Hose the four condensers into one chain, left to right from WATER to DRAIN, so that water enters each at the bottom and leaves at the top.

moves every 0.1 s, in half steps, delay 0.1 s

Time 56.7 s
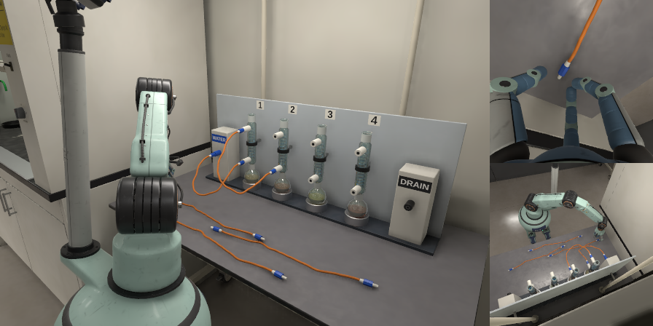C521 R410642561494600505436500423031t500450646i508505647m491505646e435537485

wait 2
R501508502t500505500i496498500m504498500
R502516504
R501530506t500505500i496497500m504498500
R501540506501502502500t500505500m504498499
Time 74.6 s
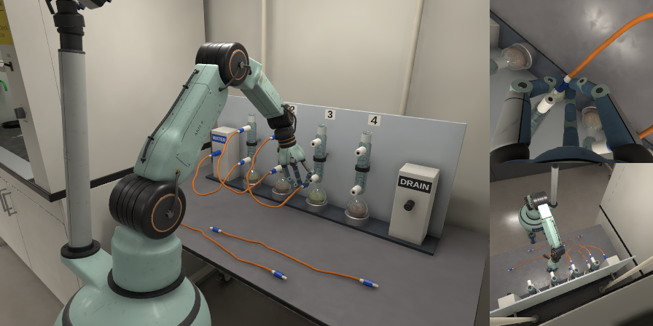C521 R548620511529595493421528554006t500476645i505501646m496500646e486514456

hold
hold
hold
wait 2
R505500506500498500500
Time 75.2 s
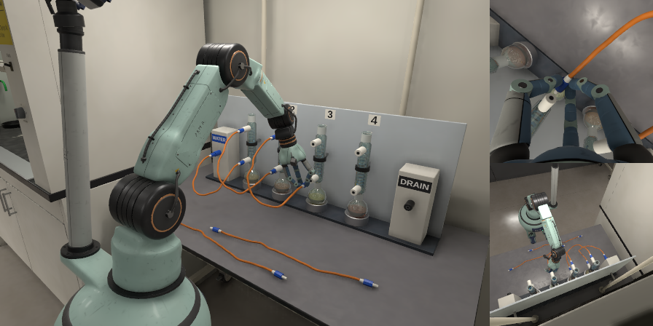C521 R548620511529595493421528554006t500476645i505501646m496500646e486514456

R511500513497498499500
R514500515
R515500517
R512500514500498500500
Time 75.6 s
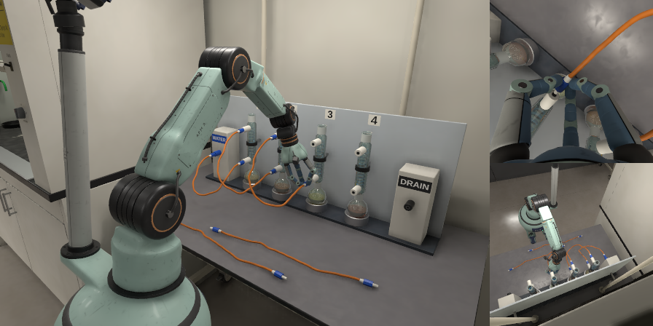C521 R550620514530595492421529553006t500476645i505501646m496500646e488517458

R508498512
hold
R504500503
hold
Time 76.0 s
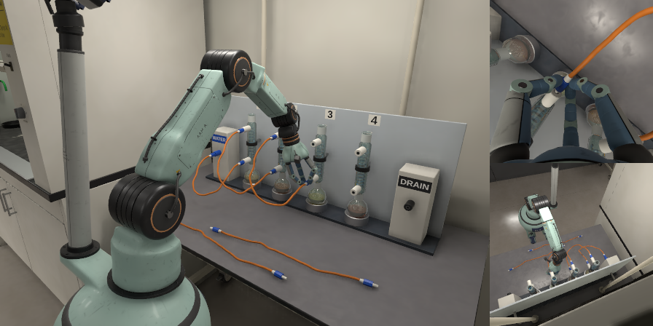C521 R551620515530595492420529553006t500476645i505501646m496500646e488518459

Rm541478452
hold
R506500508
R509502513
R511502517
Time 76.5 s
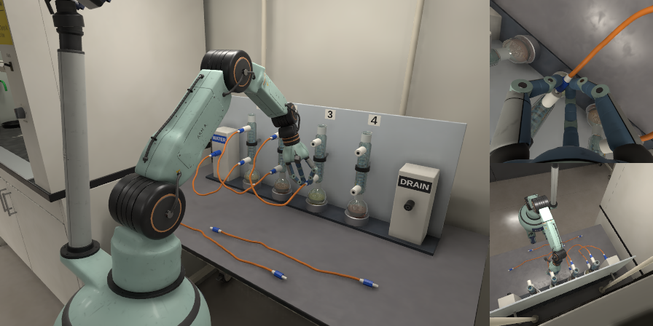C521 R551620516530595492420529553006t500476645i506501646m497500646e489519459

R512502519
R512502521
R516502523
hold
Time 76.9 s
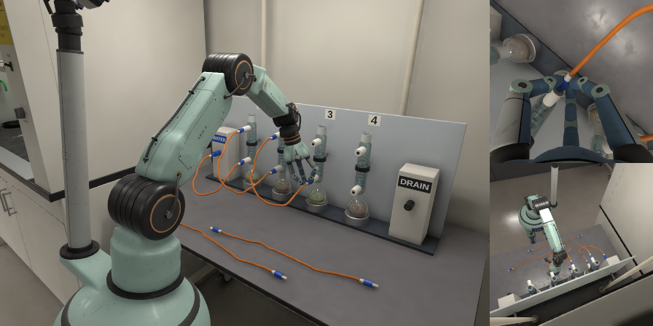C521 R552620517529595491421529553006t500476645i506501647m497500646e490521460

R512504521
hold
hold
R505502511
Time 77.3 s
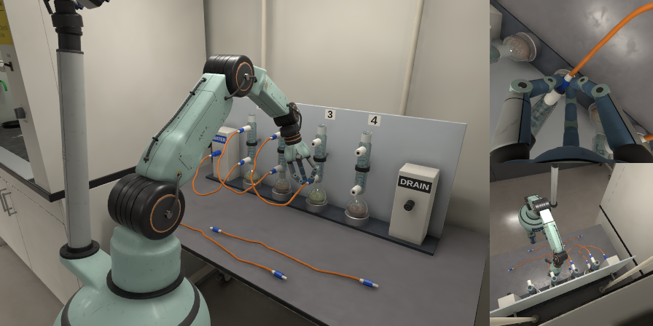C521 R553620518530595491421529554006t500476645i507501647m498500646e490521461

R503502505
R500502500
R498500496
R498500496
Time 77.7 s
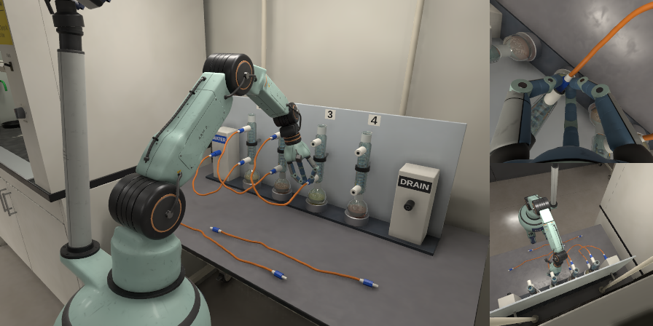C521 R553620517530595492420529553006t500476645i506501647m497500646e489519460

hold
hold
Rt500497498i486494490m514493488
Rt500474501i503504500m495505500
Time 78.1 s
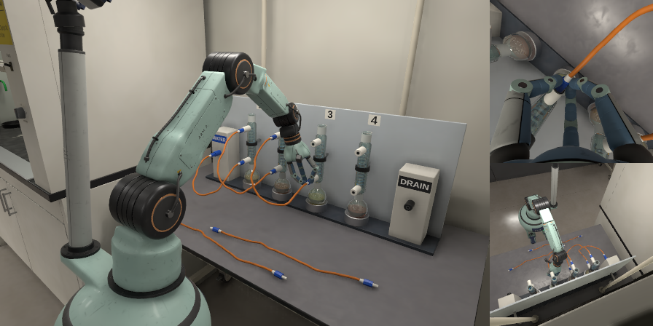C521 R553620517530595493420529553007t500475644i506501647m496500647e489519460

Rt500474501
Rt500471500
Rt500488500
Rt500498500
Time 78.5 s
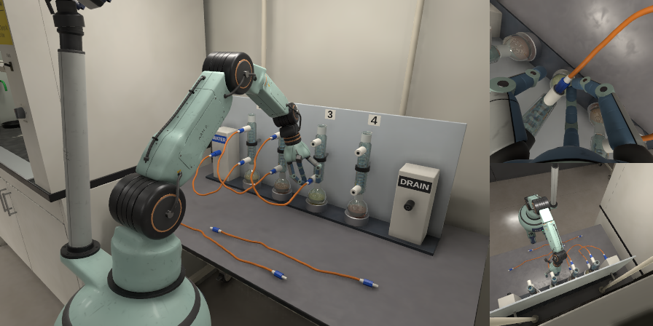C521 R553620517530595493420529553034t500444645i509505646m492505646e489519459

Rt500505501
hold
hold
Rt500501501
hold
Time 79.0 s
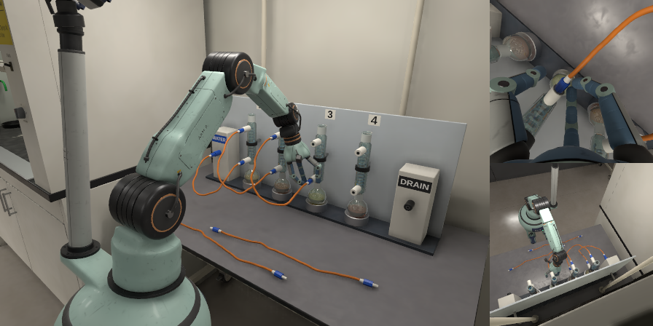C521 R553620517530595493420529552031t500449647i509505647m492505647e489519459

hold
R494492496
R485482492
R471462483
R459446476
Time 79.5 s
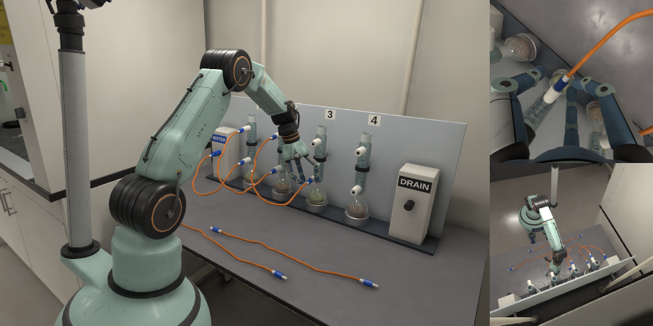C521 R549616515530595493420529552031t500450647i509505647m492505647e486515457

R452428470501496502500
R447418466499488503500
R441414462500480504500
R438416461501472506500
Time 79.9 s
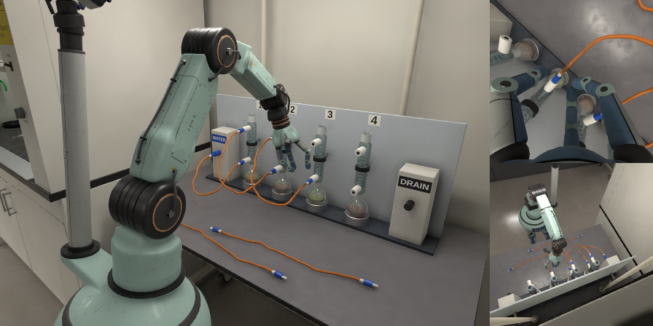C521 R538599508529596496415528546031t500450647i509505647m492505647e476502444

R436420460502466508500
R431428460503462510500
R421440461501458511500
R412456461500458509500
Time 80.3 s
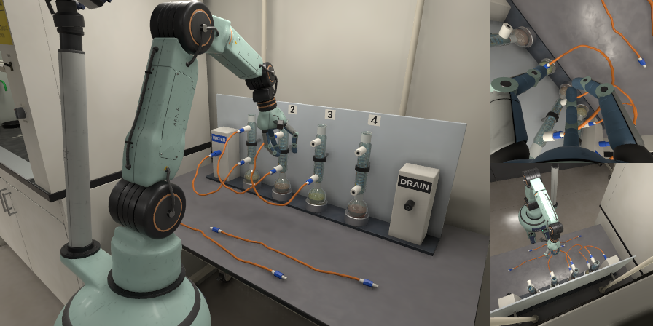C521 R522583500523597505405522521031t500450647i509505647m492505647e465492427

R404482463500458509500
R403510470498458510500
R406540477498456510500
R416560484498458510500
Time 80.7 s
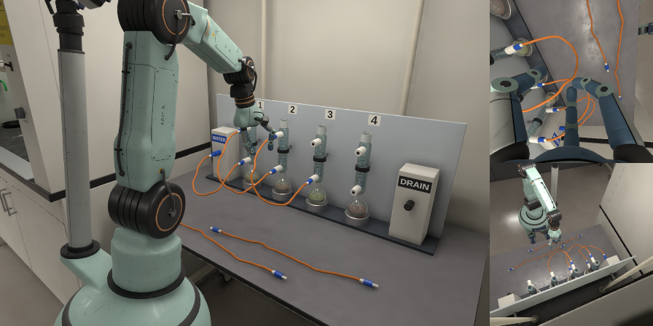C521 R502585493515598511402516490031t500450647i509505647m492505647e457488415

R423576489496458511500
R431584492496458511500
R440590496495458509500
R445596498497458508500
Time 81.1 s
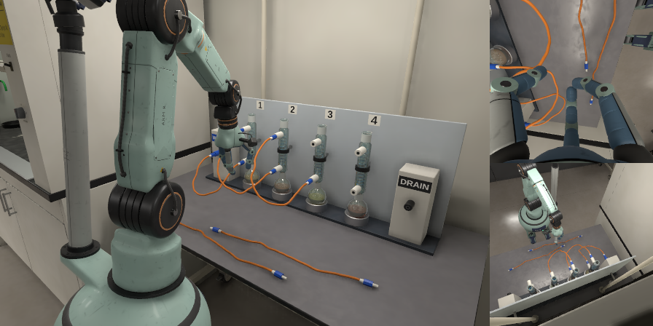C521 R486603491505599512409509459031t500450647i509505647m492505647e458489418

R452598502497460508500
R456600502495460507500
R463600503495462507500
R468602503496464506500
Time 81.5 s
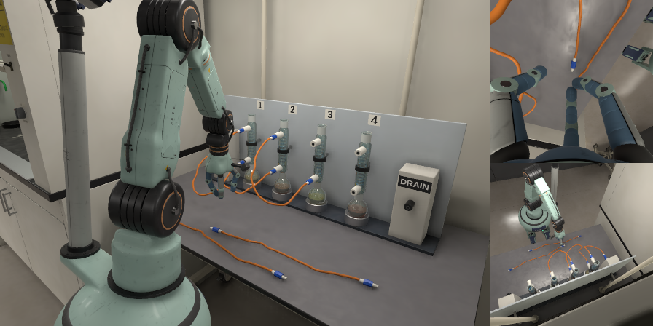C521 R476624491496600508425502433031t500450647i509505647m492505647e463494434

R477592503497474504500
R483578502498486501500
R491554500
R496534500
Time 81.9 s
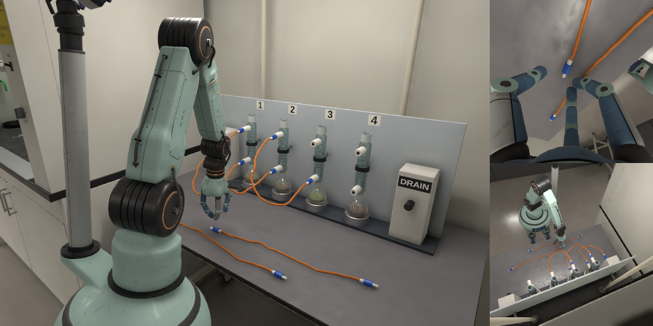C521 R472641492494600505435500424031t500450647i509505647m492505647e467502449

hold
R500504500
hold
hold
hold
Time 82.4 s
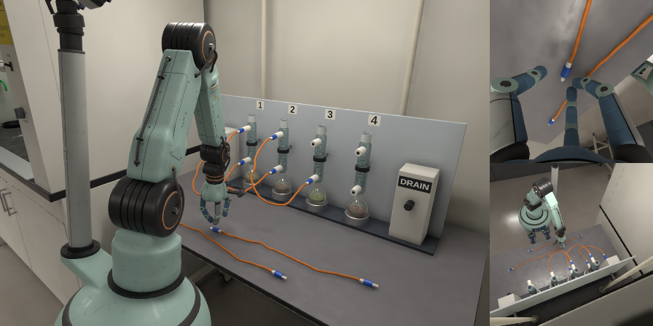C521 R472643491494600506434500425031t500450647i509505647m492505647e468503450

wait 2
R500506500t500505500i496498500m504497500
R500514500
R501526502501498502500t500505500i496498500m504497500
R503536501t500505500i496498500
R502536499t500505500m503499499
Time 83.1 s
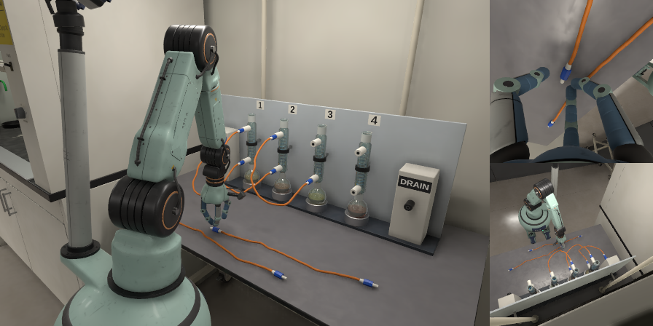C521 R472647492493600506435500424024t500455647i507503647m493503648e469506455

R500532500t500505500
R500524500t500505500
R500516500t500505500
R500508500t500505500
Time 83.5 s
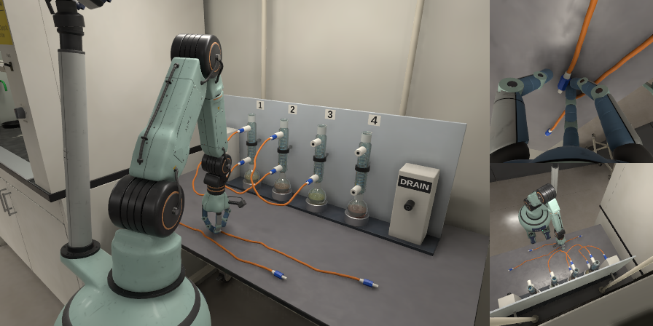C521 R472653492493600506435500424020t500461647i506503648m493503648e471510459

Rt500506500
Rt500506500
Rt500506500
Rt500506500
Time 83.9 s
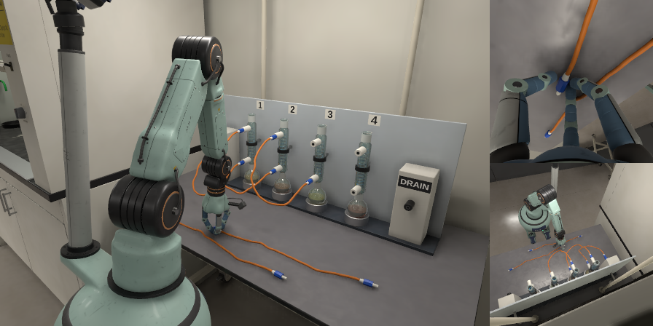C521 R472654492493600506435500424015t500468647i506503648m493503648e471510459

Rt500506500
Rt500503500
Rt500514494i479489485m520490486
Rt500527485i465481467m534481468
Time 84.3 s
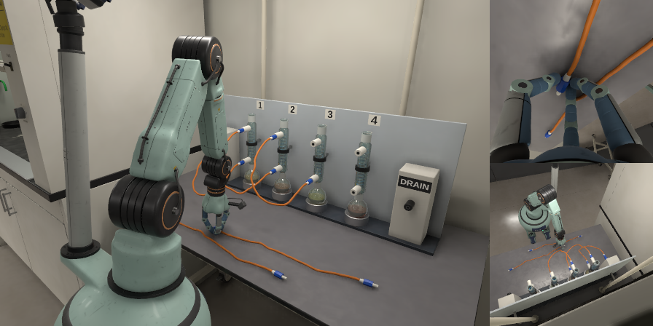C521 R472654492493600506435500424012t500473647i506503648m493503648e471510459

Rt500536477i458477449m542477450
Ri459477451m542477452
Rt500533479
R500498500t500533480
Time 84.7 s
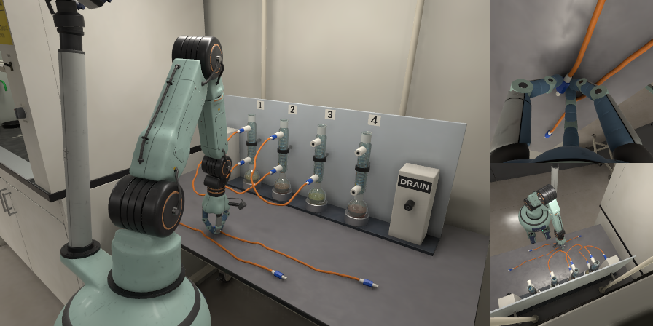C521 R472654492493600506435500424007t500476645i504502647m495502647e471510459

R501488497
R504476494
R511454486498502501500
R521434479498506501500
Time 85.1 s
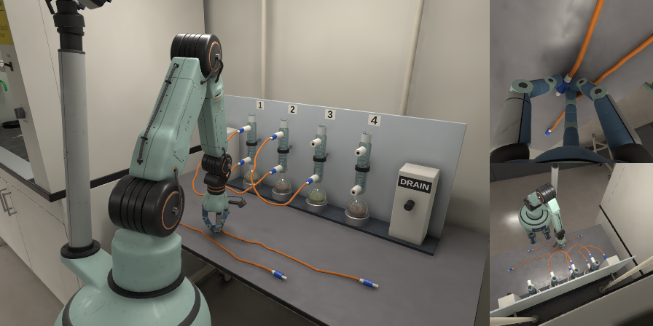C521 R473650491493600506435500424007t500476645i504502647m495502647e470506454

R533418472500516500500
R546410471500528500500
R556408477500542500500
R564412484498552501500
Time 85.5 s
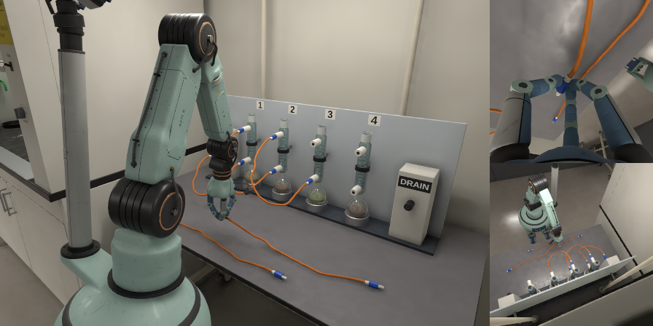C521 R481632485494600508424500435007t500476645i504502647m495502647e467495435

R570416492498554501500
R575418498497554499500
R579424506497554499500
R580428514500556500500
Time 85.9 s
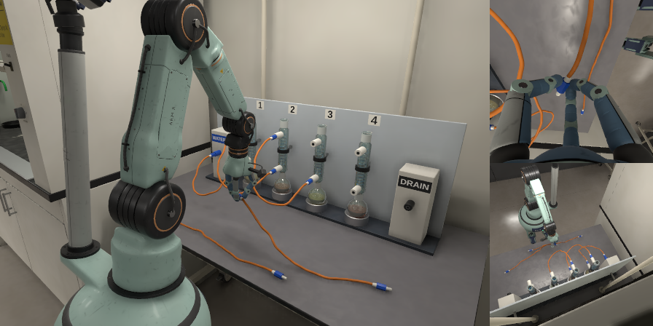C521 R496614484497600509404499471007t500476645i504502647m495502647e464491425

R584430521500556500500
R584436525500554500500
R586440533500556500500
R587444540500556500500
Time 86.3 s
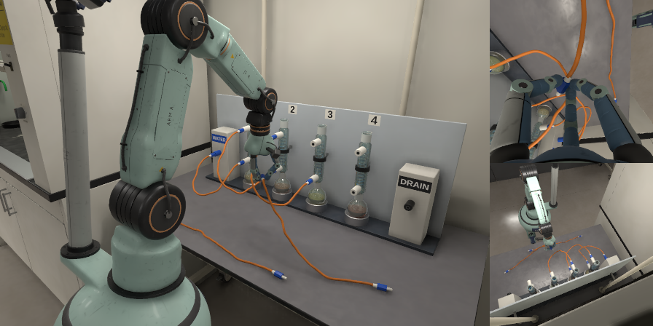C521 R515599489500600510401499513007t500476645i504502647m495502647e467492426

R587450544499554498500
R586456551499554498500
R581464556500550500500
R577472556500544500500
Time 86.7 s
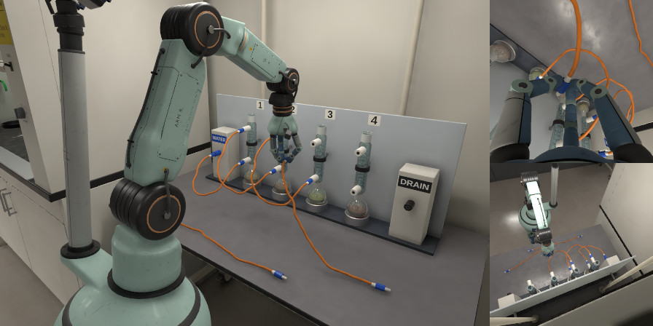C521 R533588499504600508414499552007t500476645i504502647m495502647e476498435

R564480553502530499500
R547488546502514499500
R532494533502506499500
R520498522
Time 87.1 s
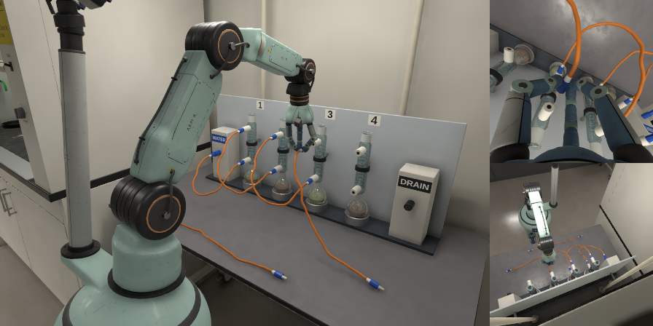C521 R546584509505600507426499567007t500476645i504502647m495502647e485506444

R510498511
hold
hold
hold
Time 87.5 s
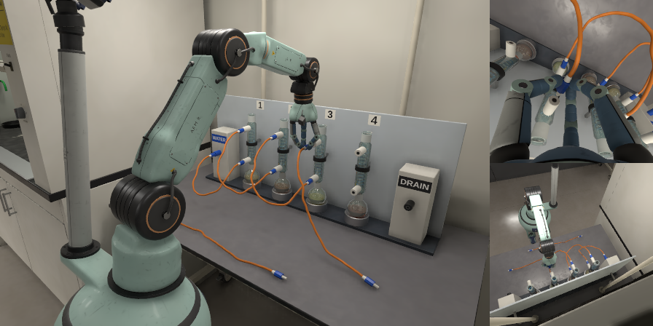C521 R548584511505600507426499567007t500476645i504502647m495502647e486507445

hold
hold
hold
R505500506497498499500
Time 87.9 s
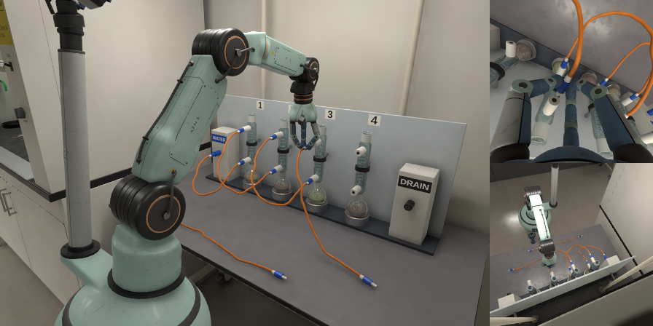C521 R548584511506600508426499567007t500476645i504502647m495502647e486506445

R512502514497496499500
R515502517
R514502515498498501500
R512500514
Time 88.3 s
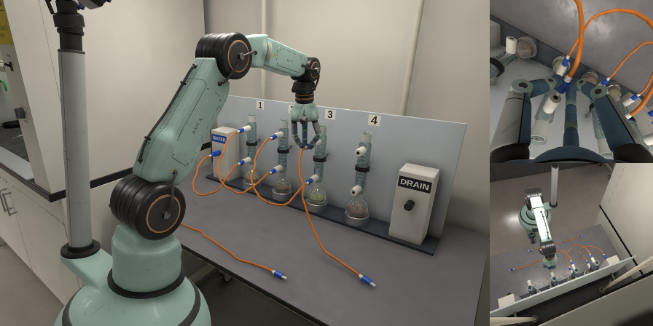C521 R551584514506600506425500566007t500476645i504502647m495502647e489510448

R508500512
R505498506
hold
hold
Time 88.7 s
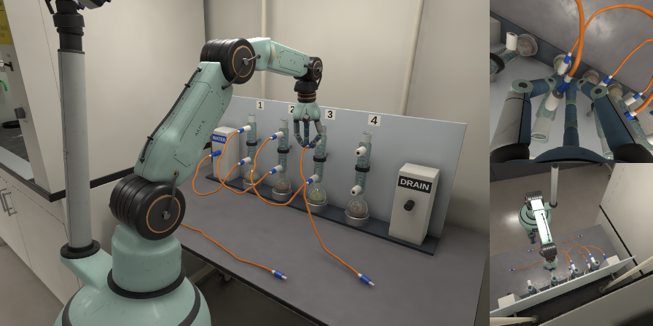C521 R552584516505600506424500566006t500476645i504502647m495502647e490512449

R506502508
R508502512
R511502517
R511500517
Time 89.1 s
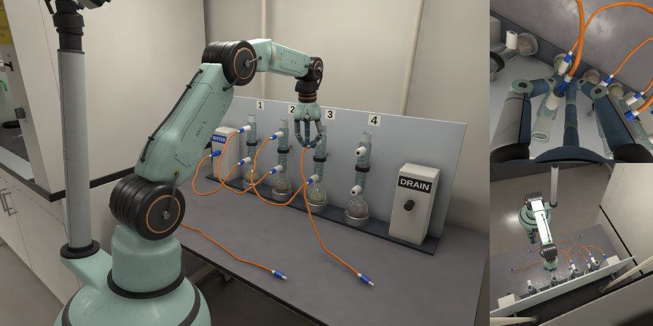C521 R553584517505600505425500566006t500476645i504501647m495502646e491513451

R512502521
R513504522
hold
R508502516m540478453
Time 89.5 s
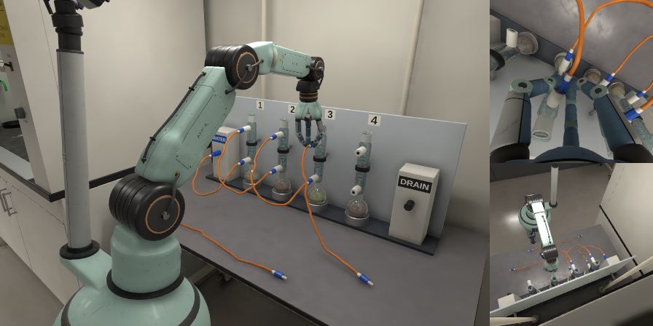C521 R554584518505600505425500566007t500476645i505501647m496501646e492515452

hold
hold
R505502511
R503502505
R500500500
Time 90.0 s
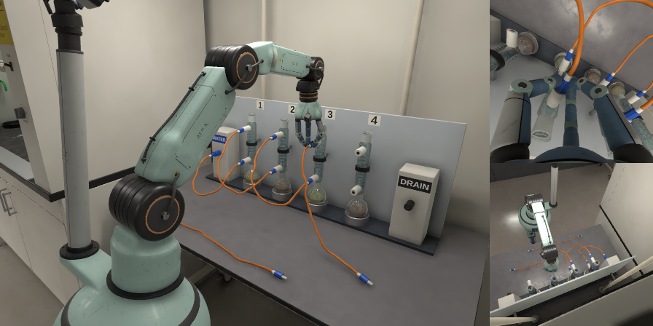C521 R554584518505600505425500566007t500476645i505501647m496501646e492514452

R498500496
R498500496
hold
Rm541478452
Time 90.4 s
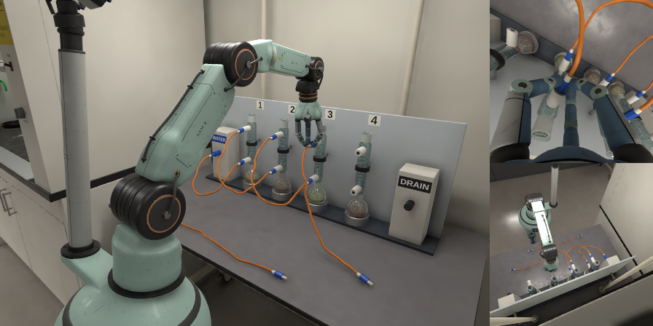C521 R553584518505600506424500566007t500476645i504501647m495501647e491513451

hold
Rt500516491i470483471m530484472
Rt500478500i503503499m496503500
Rt500474501i504504500
Rt500471500
Rt500480499m499502500
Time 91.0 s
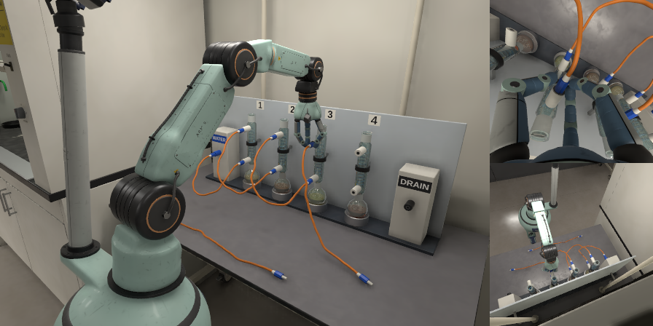C521 R553584517505600506424500565025t500456645i507503646m492504646e491513451

Rt500496500i501501500m500501500
Rt500504501m499501500
Rt500507501m500501500
Rt500504501
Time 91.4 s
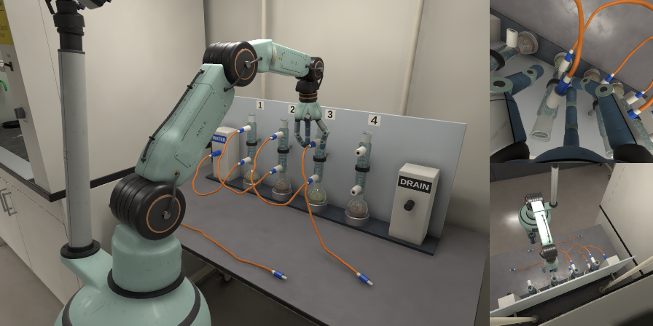C521 R553584517505600506424500566032t500448645i508505647m491505646e491513450

Rt500501501m500499500
Rm500499500
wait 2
R495492494
R488482484
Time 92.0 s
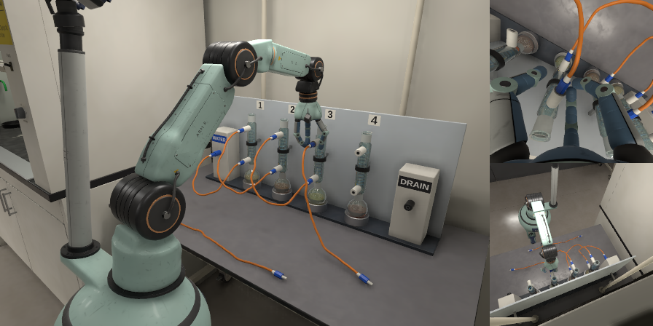C521 R553584517505600506424500566031t500450646i508505647m491505646e490512450

R482472464
R481470440500502500500
R494486416500510500500
R509510402500522500500
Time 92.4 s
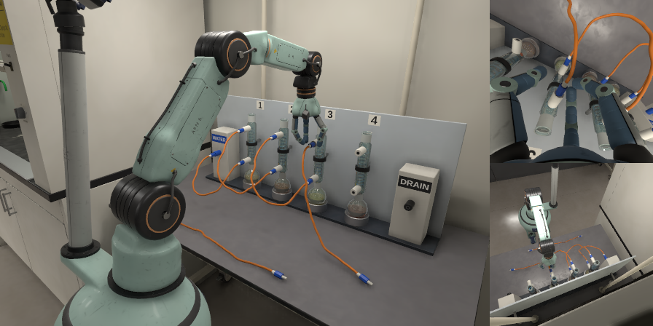C521 R550579507506600506426500567031t500450646i508505647m491505646e485504441

R522530400500538500500
R528542404500552500500
R534552407499560498500
R536556411499564498500
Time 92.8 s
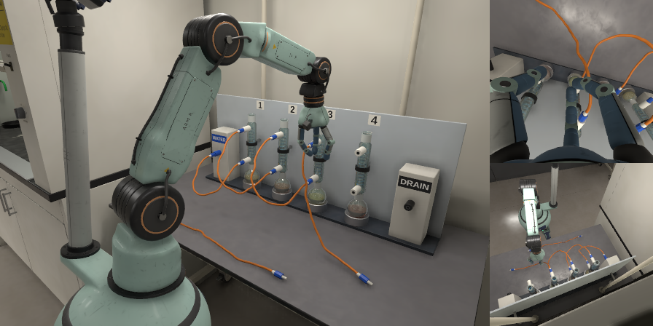C521 R555586486508600505450500586031t500450646i508505647m491505646e483499432

R538562414501566497500
R540564418501566497500
R541566420499566498500
R541568421499566498500
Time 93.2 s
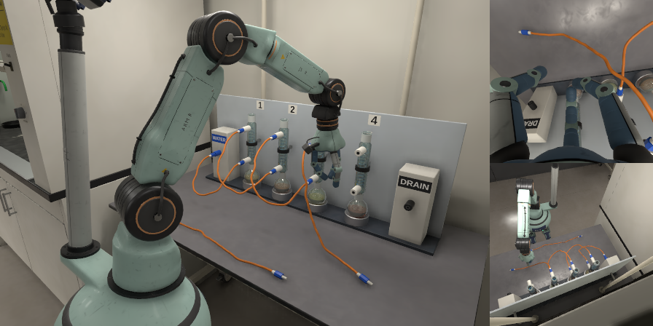C521 R563599467511599501497499600031t500450646i508505647m491505646e488501430

R541568424499566498500
R540572427499566498500
R539574429498564496500
R540576431498564496500
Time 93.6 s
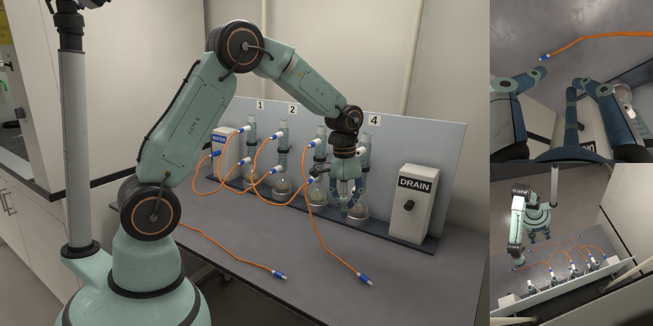C521 R572615450510599495546500589031t500450646i508505647m491505646e498507429

R538580437499564498500
R535582440497560499500
R529582450497544499500
R521572465499526498500
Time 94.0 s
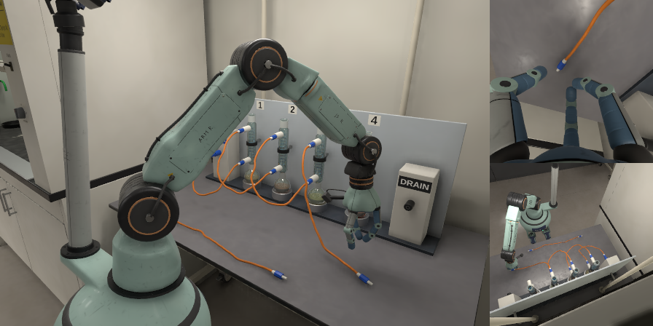C521 R580633436507599489580501560031t500450646i508505647m491505646e511517428

R511554481
R504534494
R499516498499500498500
hold
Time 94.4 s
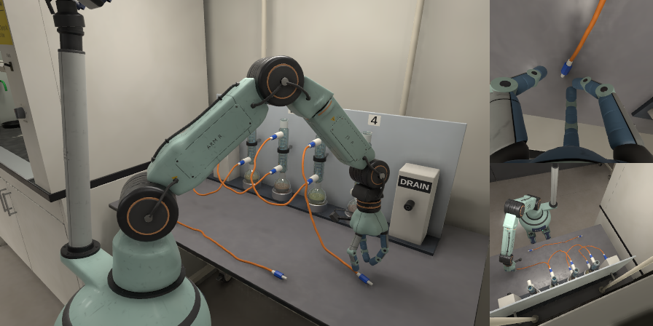C521 R582643433507599488585500553031t500450646i508505647m491505646e515521428

hold
hold
hold
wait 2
R500506500504498503500t500505500i496497500m504498500
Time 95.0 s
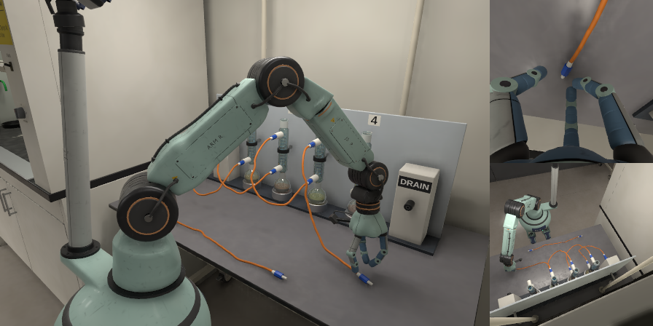C521 R582643433507599488585500553031t500450646i508505647m491505646e515521428

R500512500507496505500
R500524500512492507500t500505500i496497500m504498500
R499532498516490510500t500505500
R499536498513492509500t500505500i497499499m503499499
